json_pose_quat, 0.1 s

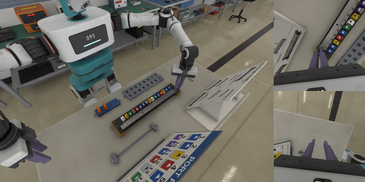R 419 -430 183, 0 0 -100, -100 7 0, 40. L 550 299 80, -1 0 -100, -84 -55 1, 8. Base. Camera 750 -259 679, -47 45 -76, 70 71 -1
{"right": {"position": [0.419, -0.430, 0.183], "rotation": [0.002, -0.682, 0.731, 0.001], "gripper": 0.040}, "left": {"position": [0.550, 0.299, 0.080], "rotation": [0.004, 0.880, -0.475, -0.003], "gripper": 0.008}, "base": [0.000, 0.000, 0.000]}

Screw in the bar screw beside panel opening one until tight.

{"left": {"position": [0.549, 0.300, 0.078], "rotation": [0.001, 0.848, -0.530, -0.004], "gripper": 0.000}}
